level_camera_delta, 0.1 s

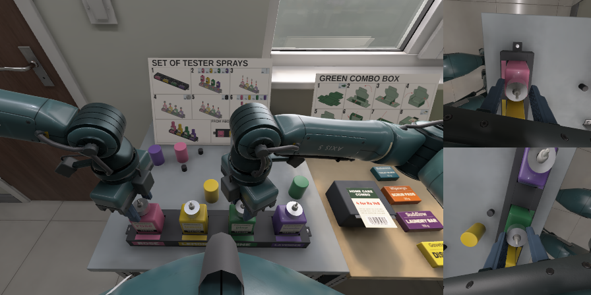R 45 378 205, 0 100 0, 47 0 -88, 32. L -175 381 210, -2 100 0, 20 0 98, 43. Base. Head 0 45. Camera 506, 0 70 71, 100 0 0

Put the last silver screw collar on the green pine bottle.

R500502500500496500511 L500500500500500500460 B500500500
